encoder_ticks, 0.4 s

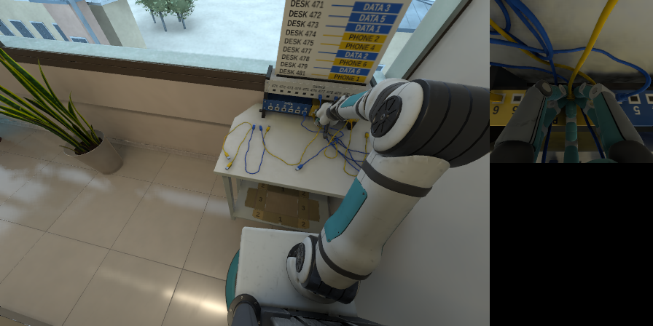R joints 13 19 108 29 9 -69, 722 -134 82, 71 -9 -70, 63 52 58, 11, tips 0 -18 146, 16 -3 146, 10 8 146, -6 8 140, -11 -6 148. Torso joints 479. Base. Camera 13 193 616, 58 5 -81, 9 -100 0
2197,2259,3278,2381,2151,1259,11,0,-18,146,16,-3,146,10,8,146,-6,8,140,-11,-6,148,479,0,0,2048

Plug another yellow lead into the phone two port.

2194,2282,3242,2365,2150,1278,0,0,-8,141,2,0,139,-1,-2,138,-6,8,140,4,1,138,480,-1,0,2048
